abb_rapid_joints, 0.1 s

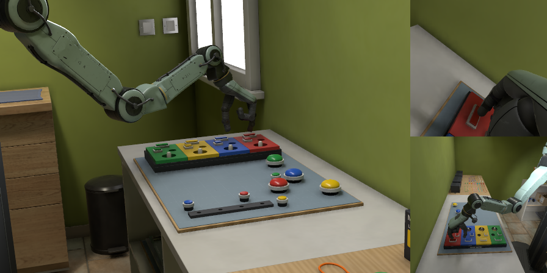R joints -44 39 74 -13 -86 23, 602 480 93, -11 -4 -99, 94 33 -11, 36, tips 19 20 149, 19 97 151, 8 52 89, -13 49 79. Torso joints 611. Base. Camera 678 -1612 572, -9 97 -24, 100 8 -5
MoveAbsJ [-44.5,39.1,74.4,-12.6,-85.5,23.1], vmax, fine, tool0;
g_MoveTo 35.6;
Set_thumb [19.3,19.7,148.8];
Set_index [19.0,96.8,150.7];
Set_middle [7.7,52.0,89.3];
Set_ring [-13.4,48.5,79.4];
Set_torso [610.6];
Set_base [0.0,0.0,0.0];

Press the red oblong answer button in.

MoveAbsJ [-44.5,39.2,74.3,-12.5,-85.6,23.1], vmax, fine, tool0;
g_MoveTo 33.7;
Set_thumb [19.0,19.3,148.9];
Set_index [19.7,92.9,149.7];
Set_middle [7.7,52.0,89.4];
